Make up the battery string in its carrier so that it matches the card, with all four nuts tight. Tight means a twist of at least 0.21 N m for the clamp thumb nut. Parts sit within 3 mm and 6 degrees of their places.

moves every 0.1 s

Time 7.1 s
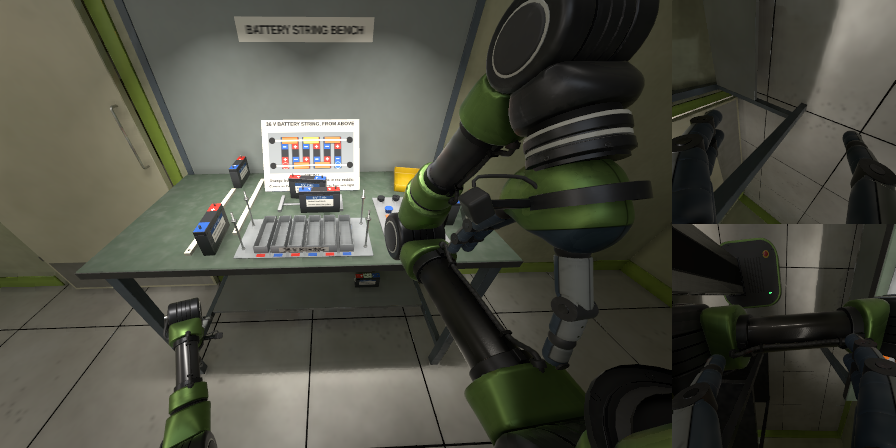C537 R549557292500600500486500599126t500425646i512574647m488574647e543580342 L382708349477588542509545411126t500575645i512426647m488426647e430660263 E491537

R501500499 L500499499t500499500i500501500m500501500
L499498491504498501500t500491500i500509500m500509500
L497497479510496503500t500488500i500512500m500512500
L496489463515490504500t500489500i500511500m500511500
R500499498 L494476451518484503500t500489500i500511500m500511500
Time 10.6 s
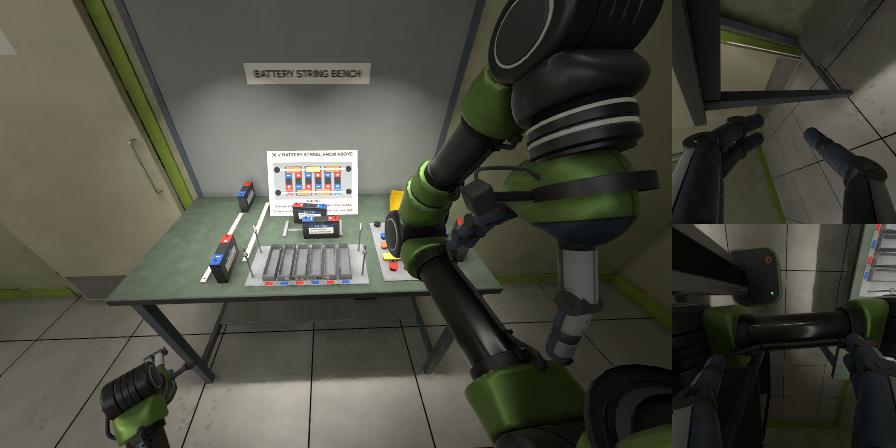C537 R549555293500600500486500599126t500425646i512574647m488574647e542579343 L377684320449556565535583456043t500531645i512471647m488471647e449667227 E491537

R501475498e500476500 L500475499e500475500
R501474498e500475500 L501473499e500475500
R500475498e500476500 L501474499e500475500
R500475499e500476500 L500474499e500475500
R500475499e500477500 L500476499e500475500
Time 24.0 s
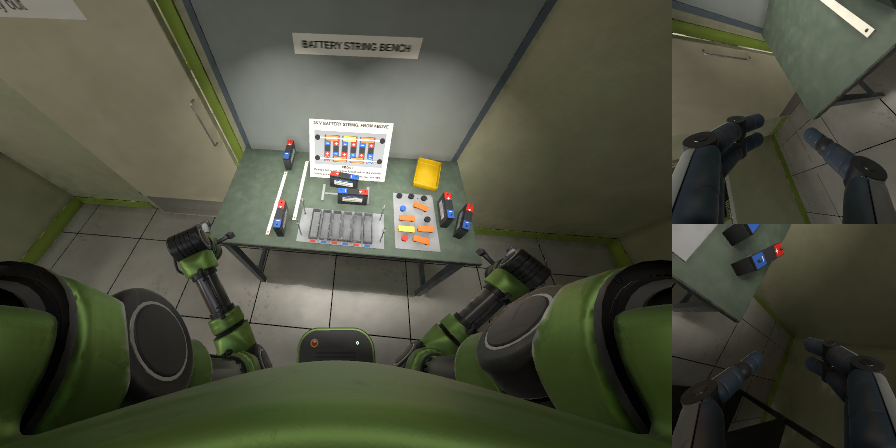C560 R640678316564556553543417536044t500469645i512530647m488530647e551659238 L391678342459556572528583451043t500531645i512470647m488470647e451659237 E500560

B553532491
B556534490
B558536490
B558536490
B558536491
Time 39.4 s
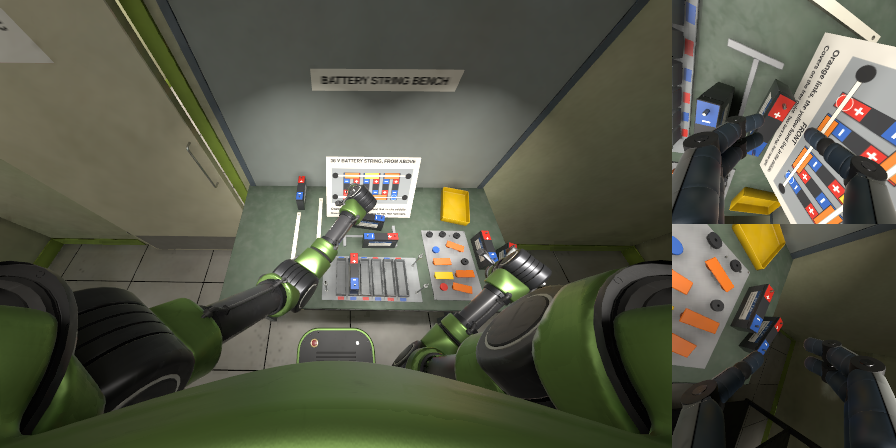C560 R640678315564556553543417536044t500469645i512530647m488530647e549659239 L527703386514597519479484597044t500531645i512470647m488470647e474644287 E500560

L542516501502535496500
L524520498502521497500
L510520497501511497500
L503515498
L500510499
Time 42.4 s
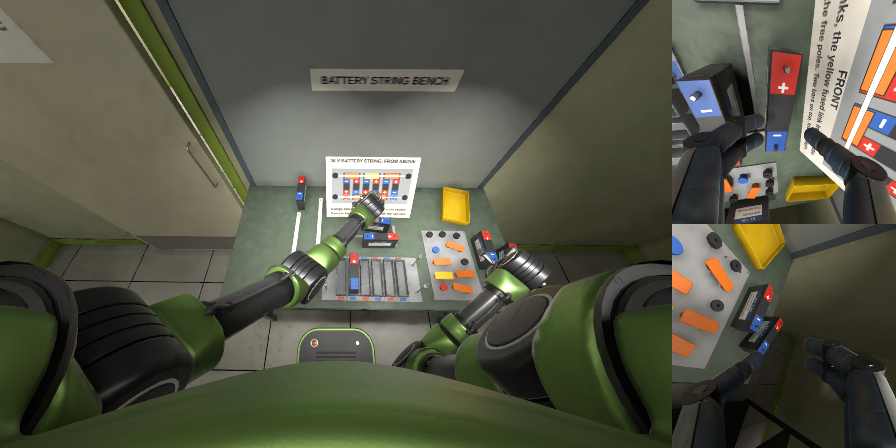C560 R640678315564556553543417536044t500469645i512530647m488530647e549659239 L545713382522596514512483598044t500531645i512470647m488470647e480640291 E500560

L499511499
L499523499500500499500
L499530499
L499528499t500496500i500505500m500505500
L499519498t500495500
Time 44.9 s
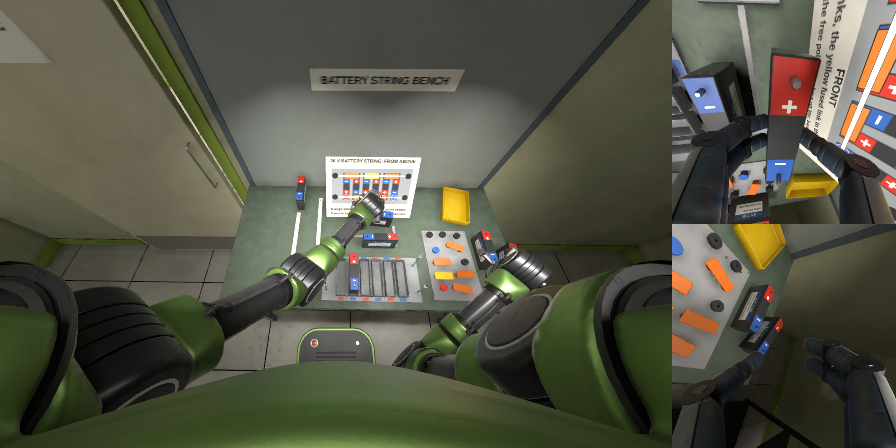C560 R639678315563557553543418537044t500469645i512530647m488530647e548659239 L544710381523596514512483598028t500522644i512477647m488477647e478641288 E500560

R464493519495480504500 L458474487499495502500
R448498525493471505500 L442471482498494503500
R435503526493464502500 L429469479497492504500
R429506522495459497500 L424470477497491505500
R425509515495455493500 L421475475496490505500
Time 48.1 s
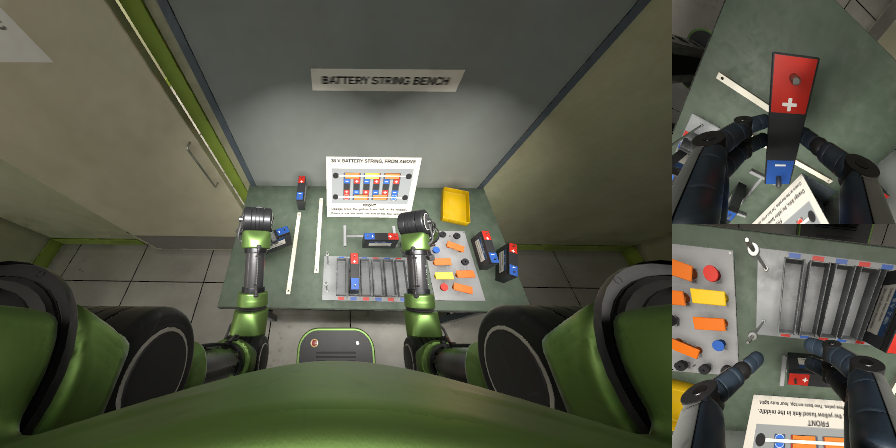C560 R575698333500600500401500483044t500469645i512530647m488530647e556659245 L439693347500600500453500588028t500522644i512477647m488477647e446659247 E500560

B502493500
B504485500
B507476500
L505495499 B509467500
B511460500
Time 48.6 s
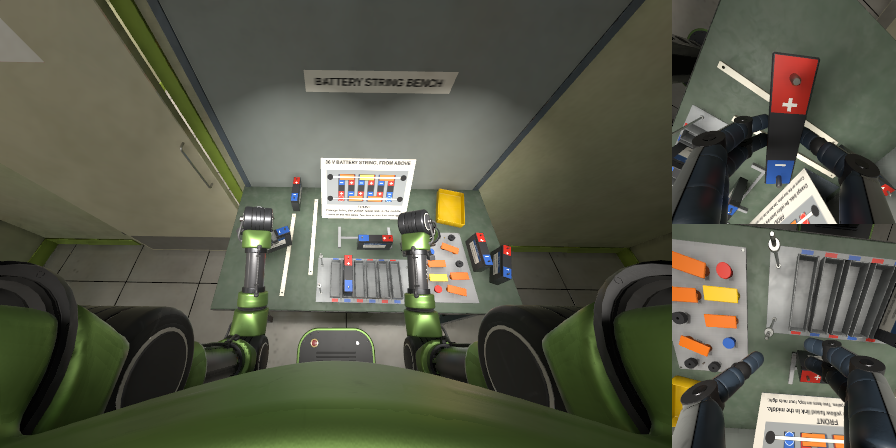C560 R576698333500600500401500483044t500469645i512530647m488530647e558659246 L440693347500600500453500588028t500522644i512477647m488477647e448659247 E500560

R504501499 B513454500
B515449500
B516444500
B517439500
B518436500
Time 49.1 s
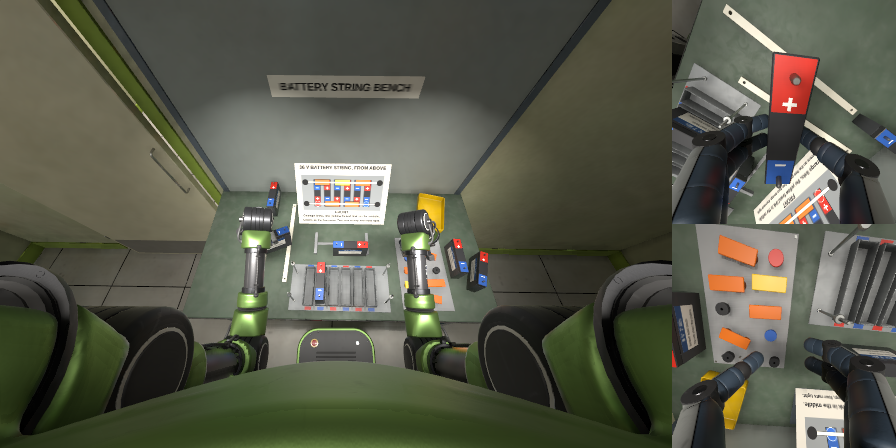C560 R575698333500600500401500483044t500469645i512530647m488530647e557659245 L439694347500600500453500588028t500522644i512477647m488477647e447659247 E500560

B519434500
B519433500
B519433500
B518435500
B518437500
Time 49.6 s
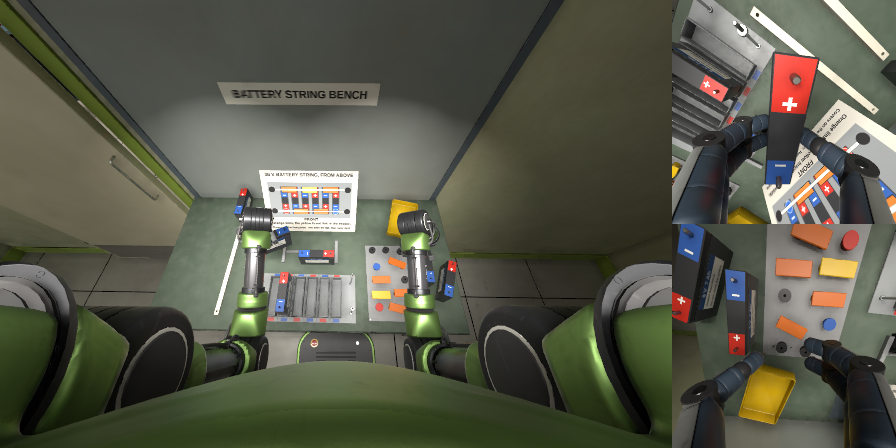C560 R574699333500600500401500483044t500469645i512530647m488530647e555659245 L438693346500600500453500588028t500522644i512477647m488477647e445659246 E500560

B517440500
B516444500
B514450500
B513455500
B511462500
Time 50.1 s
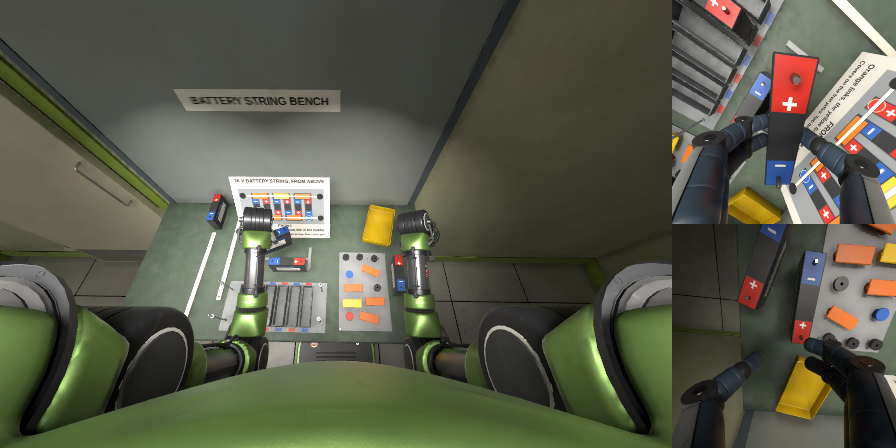C560 R574699333500600500401500483044t500469645i512530647m488530647e555659245 L438693346500600500453500588028t500522644i512477647m488477647e445659246 E500560

B509469500
B506478500
B504486500
B502494500
hold
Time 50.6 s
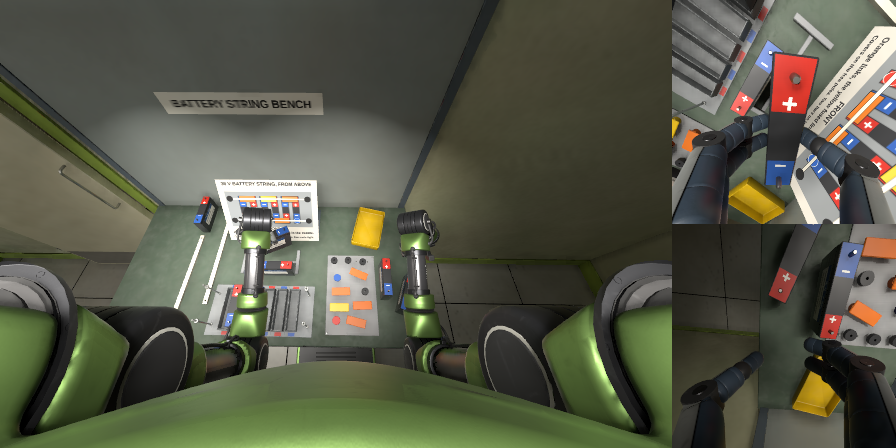C560 R574699333500600500401500483044t500469645i512530647m488530647e555659244 L438693346500600500453500588028t500522644i512477647m488477647e444659246 E500560

hold
hold
hold
hold
L499492488501494500500
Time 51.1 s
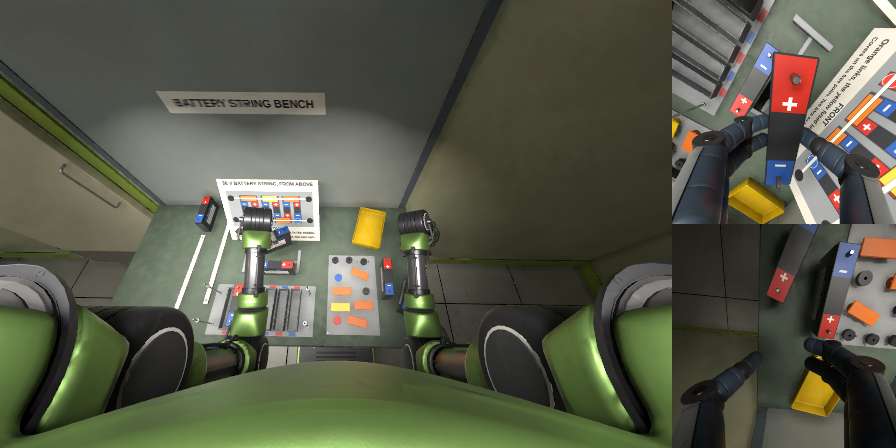C560 R575698333500600500401500483044t500469645i512530647m488530647e556659245 L439693346500600500453500588028t500522644i512477647m488477647e446659247 E500560

L495490474503486499500
L487493452505474498500
L482497436507465497500
L477501424508459498500
L476501420509457499500
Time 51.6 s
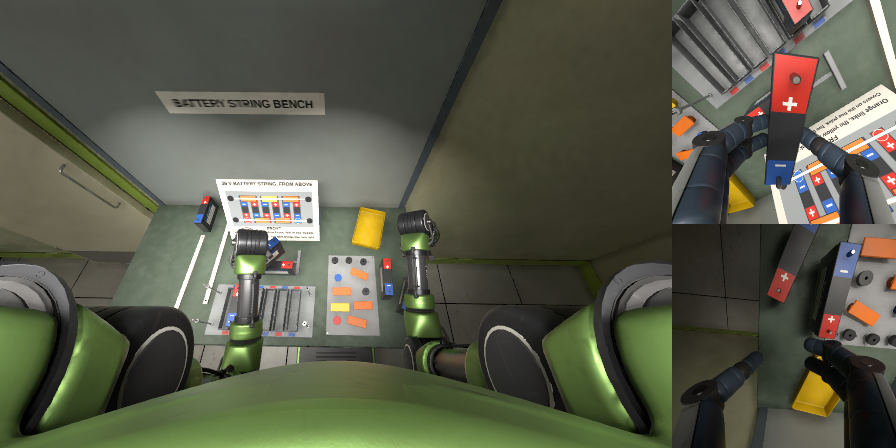C560 R575698333500600500401500483044t500469645i512530647m488530647e556659245 L433693326502600509422496563028t500522644i512478647m488477647e446657225 E500560

L475503419509458501500t500474489i500527488m500526489
L475505421508459502500
L478508430507465503500
L483512444505472503500
L490524464503483502500
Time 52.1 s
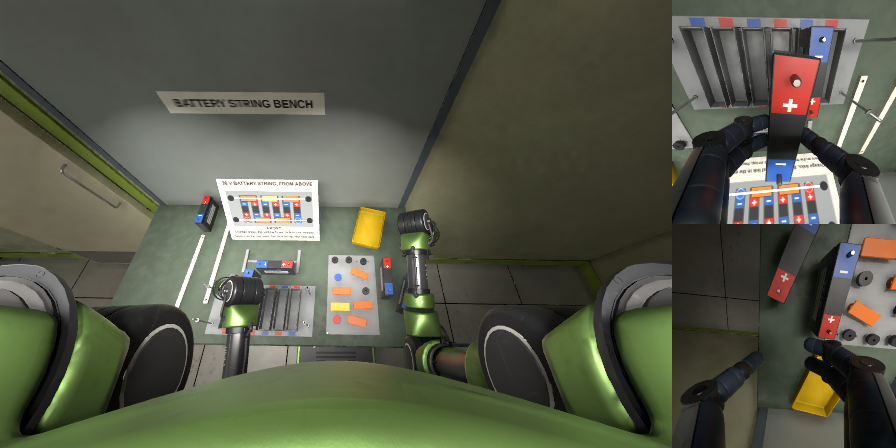C560 R575698334500600500401500483044t500469645i512530647m488530647e556659246 L422697295491598520401489508028t500523644i512478647m488477647e448644196 E500560

L495535482501491501500
L498535493
L500526498
L501514499
L501506499
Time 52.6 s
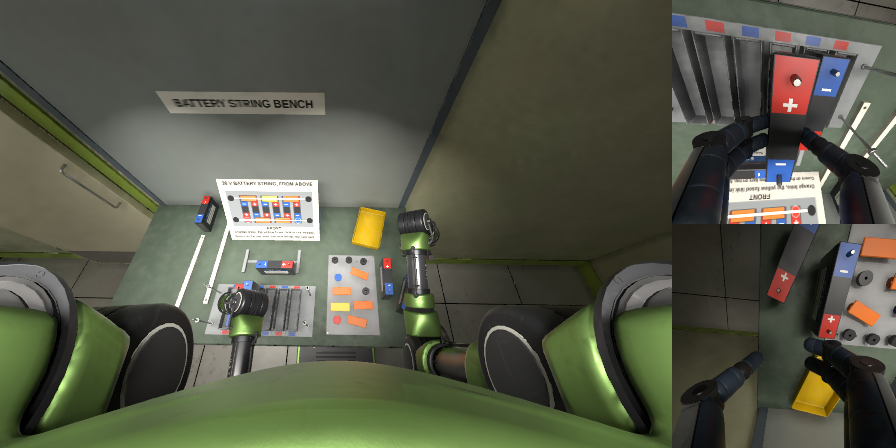C560 R575699333500600500401500483044t500469645i512530647m488530647e556659246 L420711290489597520401489500028t500523644i512478647m488478647e449643193 E500560

hold
L501497498
hold
hold
hold
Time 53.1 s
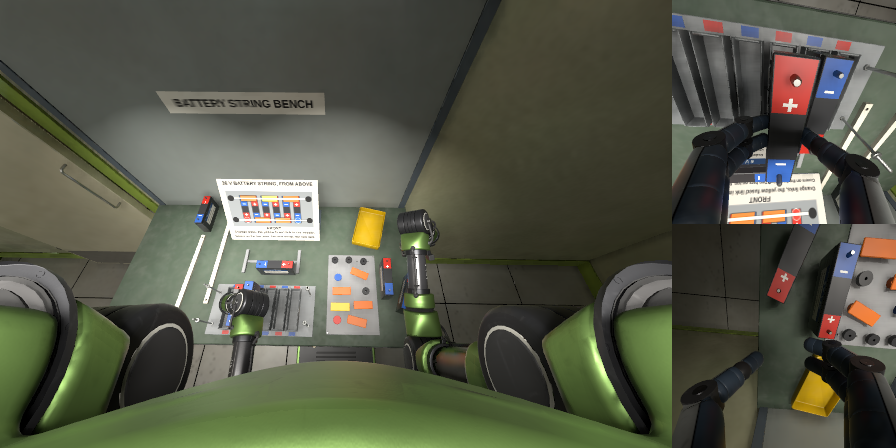C560 R575699334500600500401500483044t500469645i512530647m488530647e556659246 L420712290489597520401489500028t500523644i512478647m488478647e448643194 E500560

L500498498498500500500
L500499498496500500500
L500499498
L501498499
L501503499
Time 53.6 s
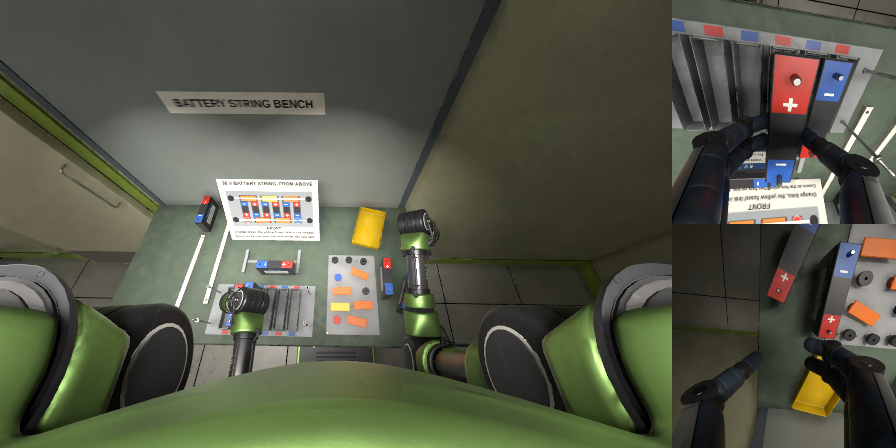C560 R575699333500600500401500483044t500469645i512530647m488530647e556659246 L420714290489598517401489501028t500523644i512478647m488478647e449644195 E500560

L501508499
L500512498
L500513498
L500514498
L500513499
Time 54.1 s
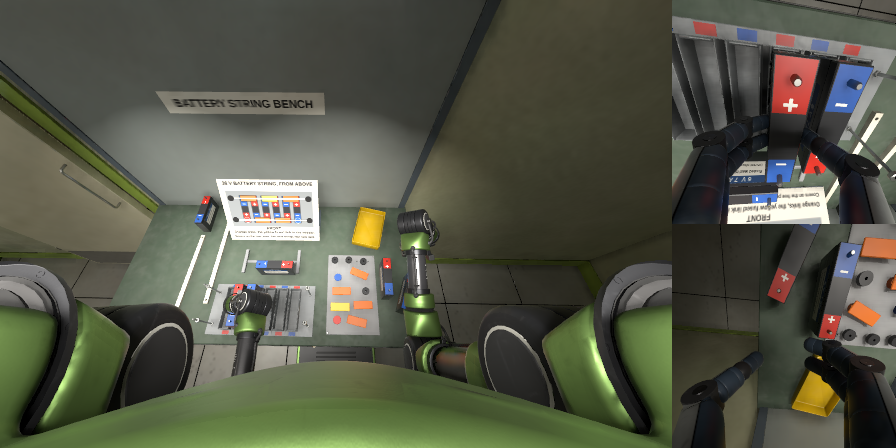C560 R575699334500600500401500483044t500469645i512530647m488530647e556659246 L420721290489598517401489501028t500523644i512478646m488478646e448645197 E500560

L500507499
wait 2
L500497498
hold
L500500499t500480493i500520492m500520492
L501500499t500493498i500507498m500507498
Lt500501500i500499500m500499500
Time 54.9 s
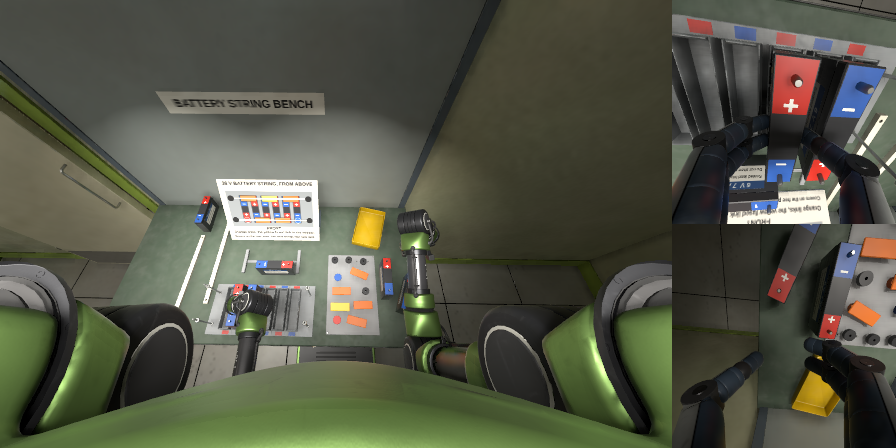C560 R575699334500600500401500483044t500469645i512530647m488530647e556659246 L420723290489598517401489501029t500523645i512478646m488477647e448646198 E500560

L501500499t500502500i500498500m500498500
L501498499t500503500i500497500m500497500
L500490499
L500479499t500504500i500496500m500496500
L498469501500495500500t500505500i500495500m500496500
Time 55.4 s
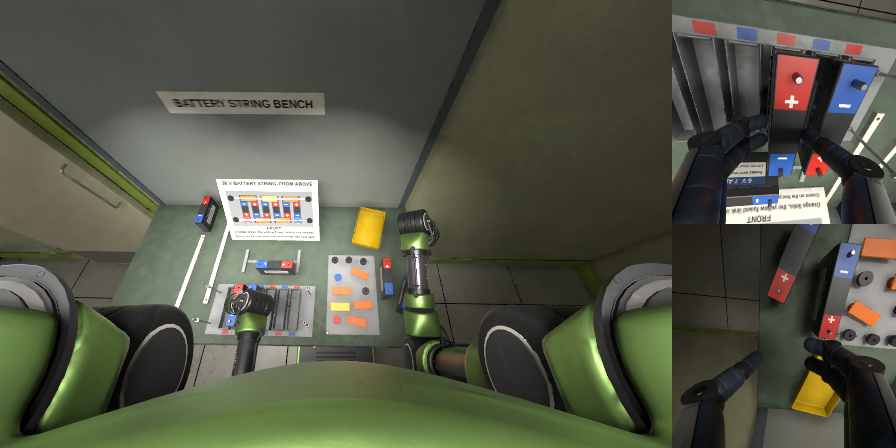C560 R575699334500600500401500483044t500469645i512530647m488530647e556659246 L420720290489598517401489501037t500528645i512474647m488473647e448645197 E500560

L495466503500489500500
L490472509500475500500i500498500m500498500
L487481515501463501500t500500501
L488489519505453500500
L492493520511450500500
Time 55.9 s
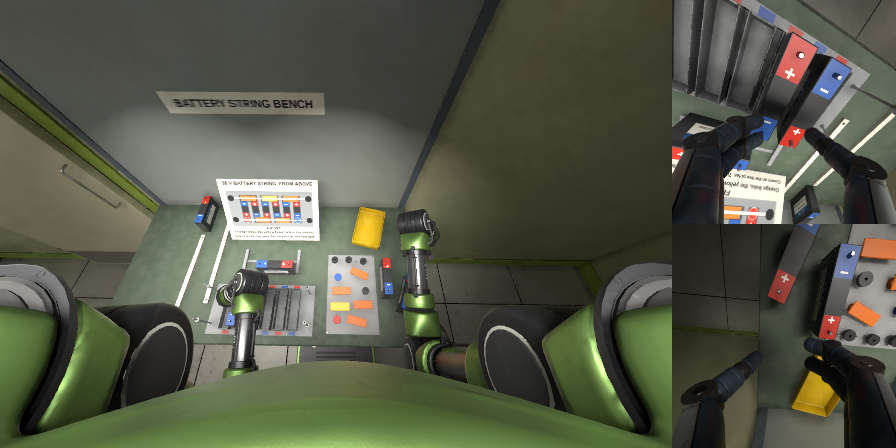C560 R575698334500600500401500483044t500469645i512530647m488530647e556659246 L417709294483598514406489468044t500531645i512470647m488470647e448651208 E500560

L500494519522452498500
L508495517531455496500
L515496514535456492500
L519497513534455486500
L521497512530454481500
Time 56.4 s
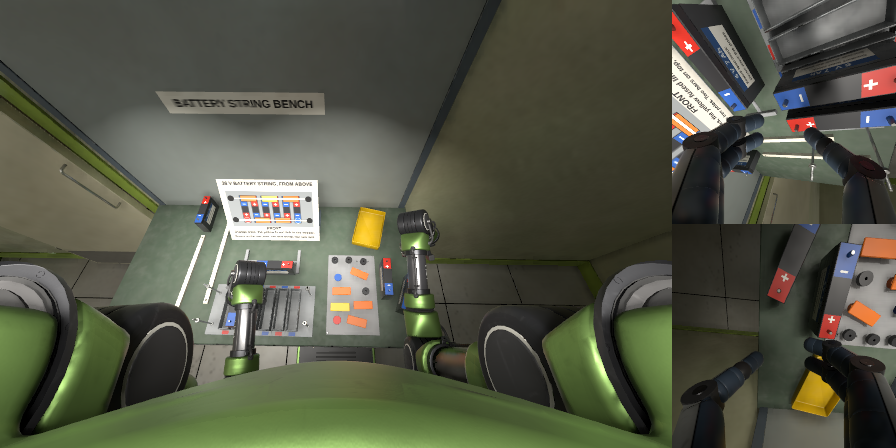C560 R575698333500600500401500483044t500469645i512530647m488530647e556659246 L420707303474588539458526413043t500531646i512470647m488470647e448652211 E500560

L520497513526453476500
L520497514520452473500
L519497514515451471500
L519497514510451469500
L518497514507454469500
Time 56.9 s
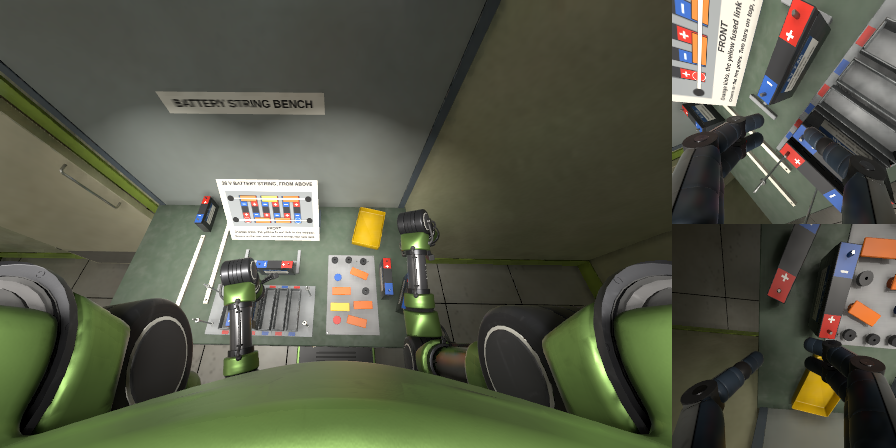C560 R575699333500600500401500483044t500469645i512530647m488530647e556659246 L429705309475586545541552425043t500531646i512470647m488470647e452653213 E500560

L513498509504468478500
hold
L501500500501496496500
hold
hold
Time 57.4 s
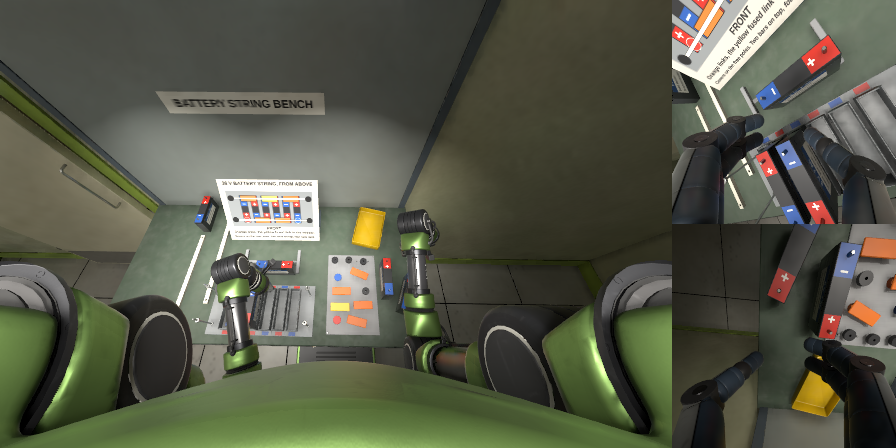C560 R575699334500600500401500483044t500469645i512530647m488530647e556659246 L432705312480589541570543442043t500531646i512470647m488470647e454654216 E500560

L508498506498484488500
L516497514494468477500
L522496522488457469500
L525496526481457468500
L527496531472460470500
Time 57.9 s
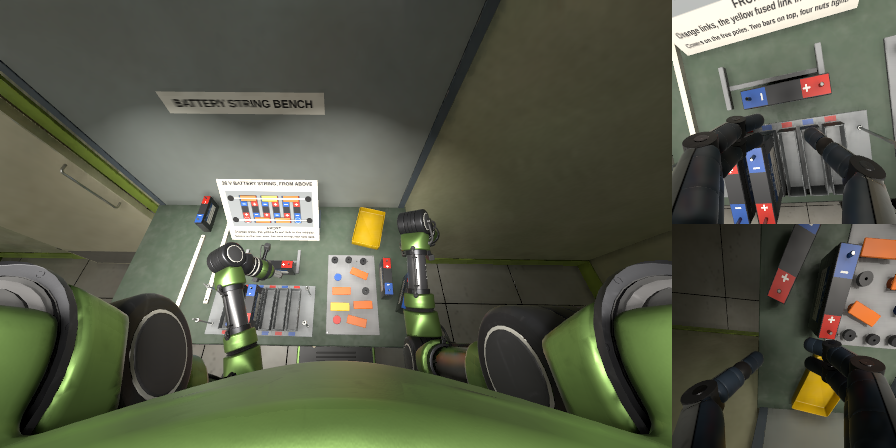C560 R575699334500600500401500483044t500469645i512530647m488530647e556659246 L438705317492596527594516472043t500531646i512470647m488470647e451657228 E500560

L528496535467463474500
L524495534470464481500
L517495529477461488500
L509496521487454493500
L501497514495447496500
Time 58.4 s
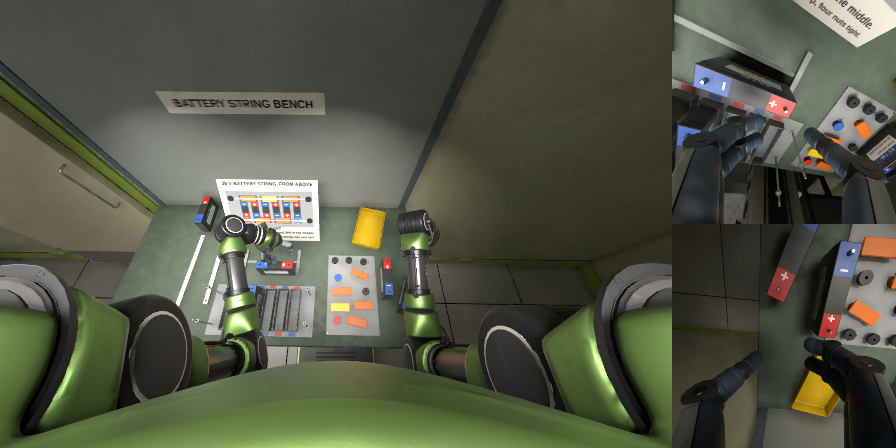C560 R575699333500600500401500483044t500469645i512530647m488530647e556659245 L450703331521597488591485540043t500531646i512470647m488470647e445659247 E500560

L493498506500443498500
L486499500502442500500
L479501493502443500500
L475503488502446500500
L476511486502456501500
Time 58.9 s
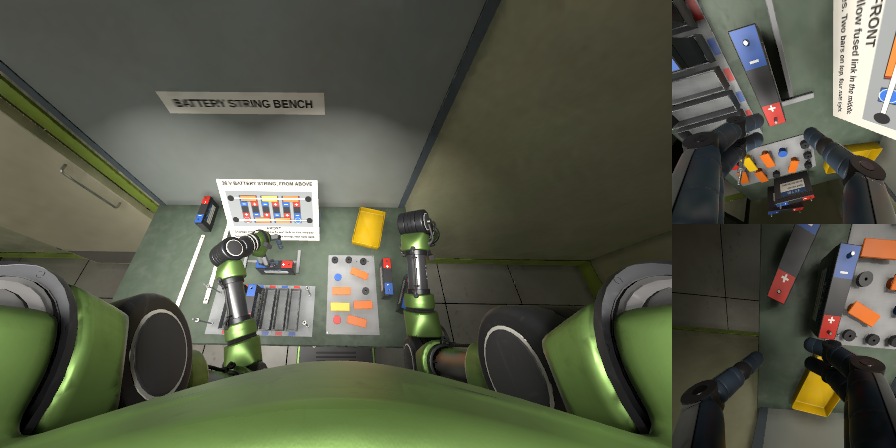C560 R575698333500600500401500483044t500469645i512530647m488530647e556659246 L443703332525596509527484595043t500531646i512470647m488470647e451657229 E500560

L481518487501469501500
L488521491501482502500
L494520494
L498515497
L499509498
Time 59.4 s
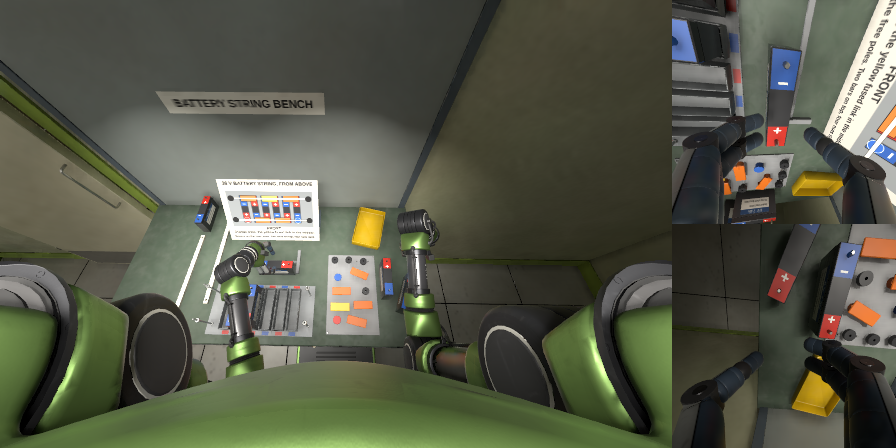C560 R575699334500600500401500483044t500469645i512530647m488530647e556659246 L438711329521596517499483599043t500531646i512470647m488470647e454655221 E500560

L500504499
L500501499500500500500
hold
hold
L499512499
L499524499
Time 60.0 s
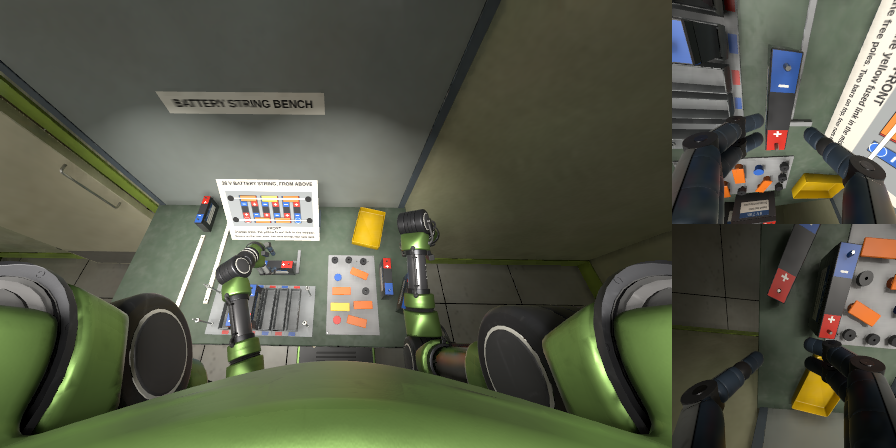C560 R575699334500600500401500483044t500469645i512530647m488530647e556659246 L438713329520596517499483599043t500531646i512470647m488470647e454655221 E500560

L499531499
L500529498t500495500i500504500m500505500
L500520498t500494500i500505500
L500510498t500494500i500505500m500505500
L500503499t500494500i500505500m500505500
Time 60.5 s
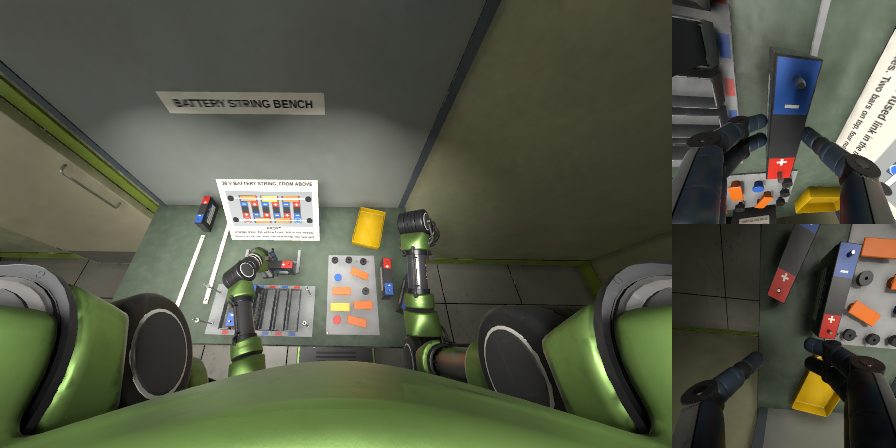C560 R575699333500600500401500483044t500469645i512530647m488530647e556659246 L438724329521596517499483599034t500526646i512474647m488475647e454656222 E500560

L500501499t500499500i500505500m500505500
Lt500498499i500501500m500501500
L500500499t500486495i500509497m500509497
L500499499t500474489i500517494m500517494
L500498499t500467484i500524491m500524491
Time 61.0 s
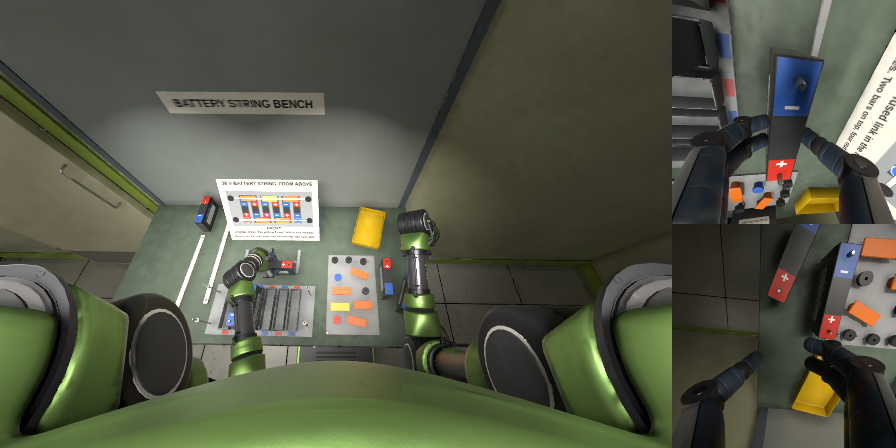C560 R575699333500600500401500483044t500469645i512530647m488530647e556659246 L438725329520596516499484599029t500523645i512477646m488477646e453656222 E500560

L500495499t500469485m500524491
L500491499
L500481499i500524491
L500470500t500471486i500525490m500525490
L500463499
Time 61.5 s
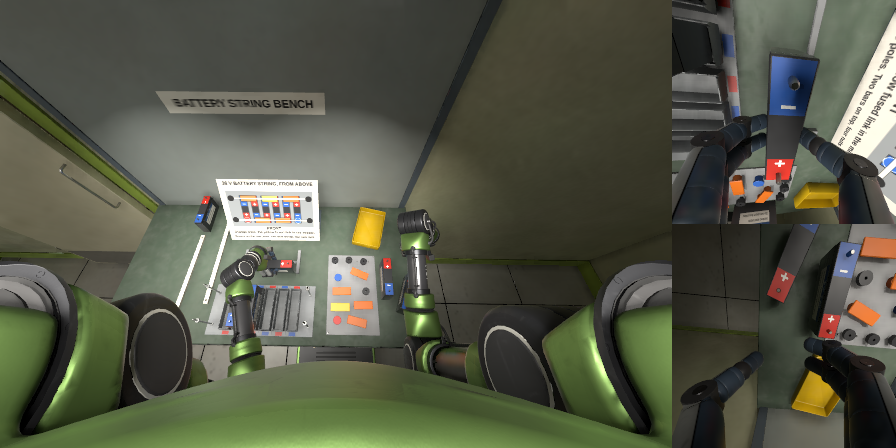C560 R575698333500600500401500483044t500469645i512530647m488530647e556659245 L438719329520596516499483599028t500521644i512476647m488476647e454655221 E500560

L500460499
L500470498
hold
hold
hold
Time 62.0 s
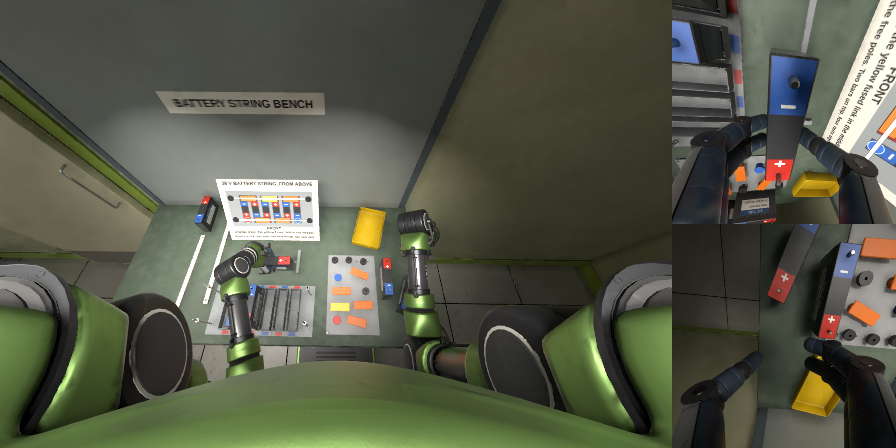C560 R575698333500600500401500483044t500469645i512530647m488530647e556659245 L438711329521596516499483599028t500521644i512476647m488476647e454655220 E500560

B500501500
B500505500
B500513500
L498496499 B500523500
Lt500472487i500526489m500526489 B500533500
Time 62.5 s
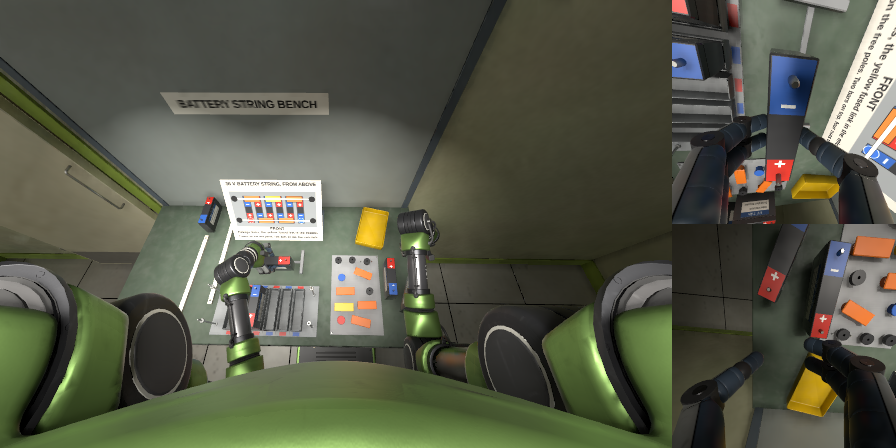C560 R573699333499600500401499483044t500469645i512530647m488530647e555659245 L437710329520597517499483599028t500521644i512476647m488476647e453655220 E500560

B501541500
B501549500
B501555500
B500559500
L500496498 B500562500
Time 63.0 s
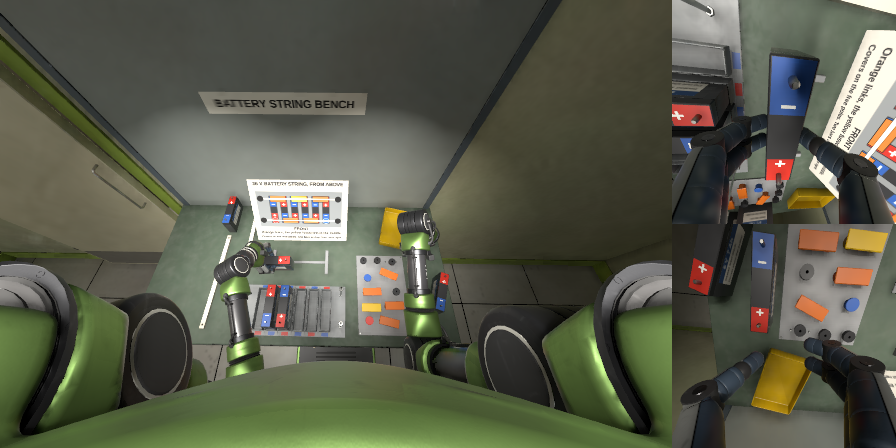C560 R575699333500600500401500483044t500469645i512530647m488530647e560659245 L438711329521596516499483599028t500521644i512476647m488476647e458655220 E500560

B501564500
B501565500
B501564500
B501561500
B501557500
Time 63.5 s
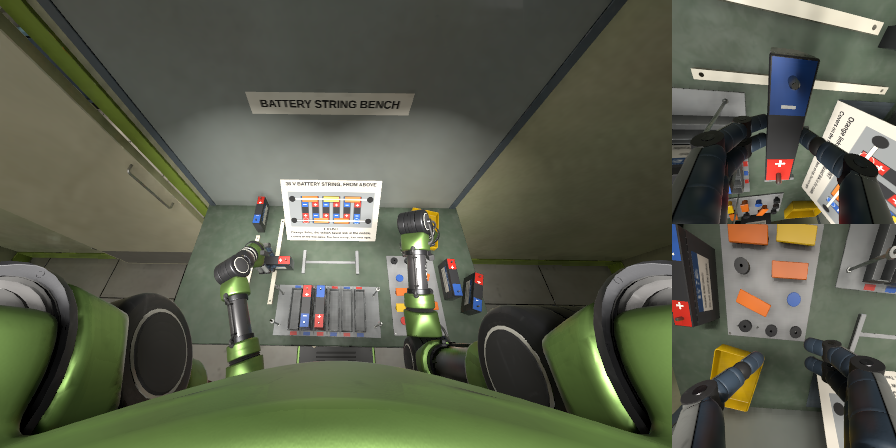C560 R575698333500600500401500483044t500469645i512530647m488530647e560659245 L438711329521596517499483599028t500521644i512476647m488476647e458655220 E500560

B500552500
B500545500
B501537500
Lt500473488m500527489 B501528500
B500519500
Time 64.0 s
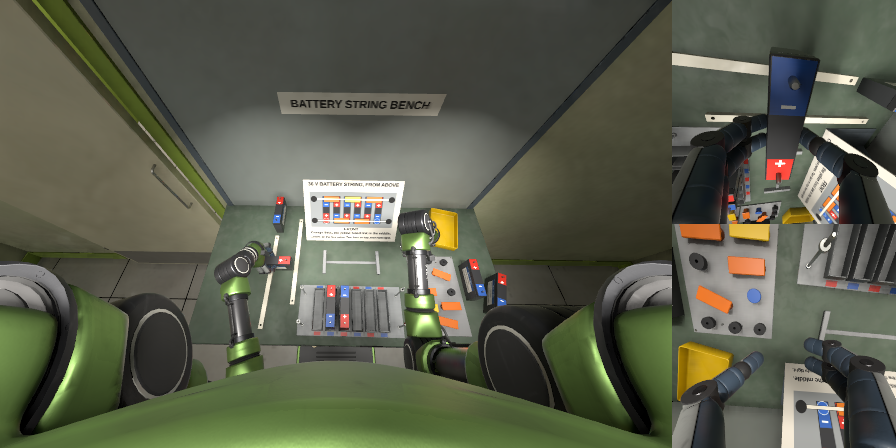C560 R576698333500600500401500483044t500469645i512530647m488530647e559659245 L439711329521596517499483599028t500521644i512476647m488476647e457655220 E500560

B500509500
hold
hold
hold
hold
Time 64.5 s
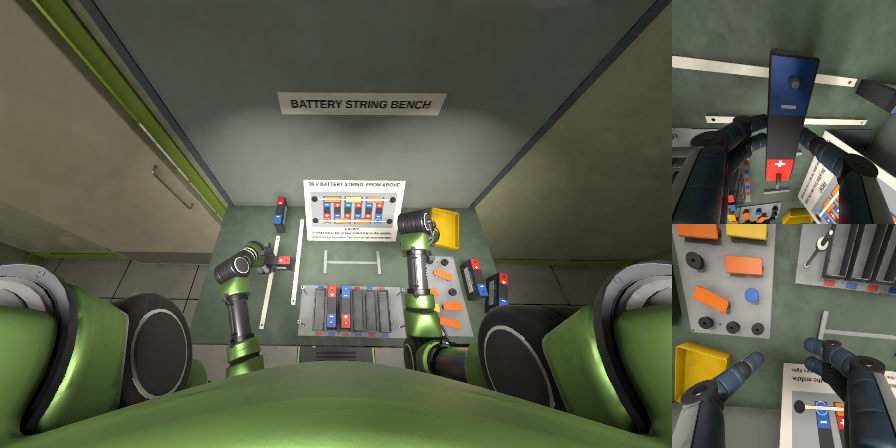C560 R574699333500600500401500483044t500469645i512530647m488530647e555659245 L438711329520596517499483599028t500521644i512476647m488476647e453655220 E500560

hold
L504488497500504500500
L514478495500509500500
L530463491500518500500
L542453486499527500500
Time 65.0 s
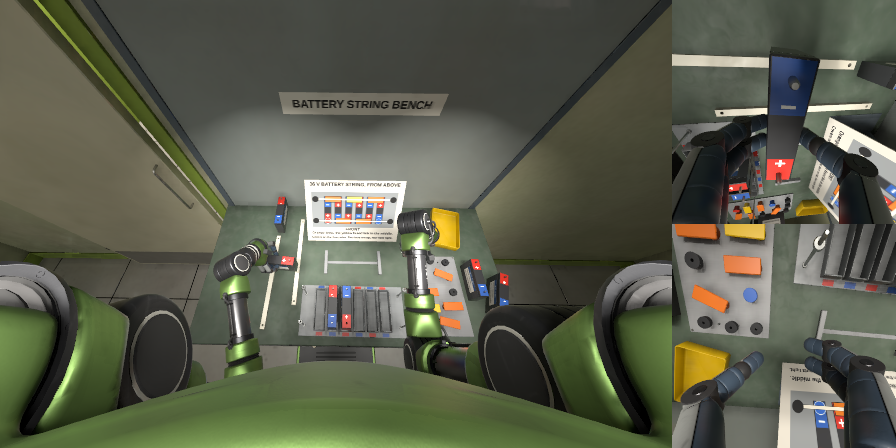C560 R575698333500600500401500483044t500469645i512530647m488530647e557659245 L445703327522597513513484598028t500521644i512476647m488476647e454655219 E500560

L551445481499533500500
L553444475498537500500
L553453469498540500500
L551466464498543500500
L548480460499545501500
